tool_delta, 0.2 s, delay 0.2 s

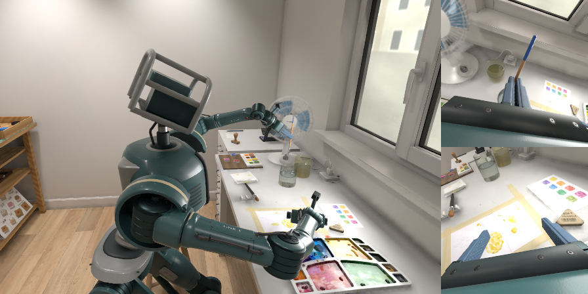R 341 633 950, 22 53 82, 97 1 -26, 110. L 338 413 1304, 78 59 20, 25 0 -97, 4. Base. Camera 675, 1 34 94, 100 -2 0

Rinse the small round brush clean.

R500500500 L523550473487500509496 B500500500
